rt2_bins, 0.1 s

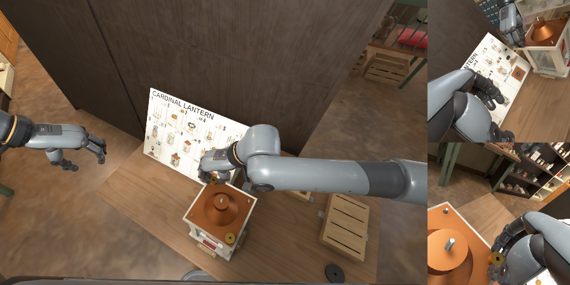R 392 5 1065, -1 -1 -100, 29 96 -1, 16, tips 16 30 123, 25 63 124, 6 61 124, -13 41 57. L 385 329 1168, -1 1 -100, -50 87 1, 45, tips 17 -16 123, 26 -77 125, 6 -77 125, -13 -40 66. Base. Head 1 53. Camera 124 1 1600, 60 1 -80, 2 -100 0

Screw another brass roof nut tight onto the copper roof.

0 129 129 128 129 127 87 251 128 128 128 128 128 128 128 128 128 128 130 127 128 128 128 128 128 128 137 128 128 128 128 128 128 128 128 128 128 128 128 128 128 128 128 128
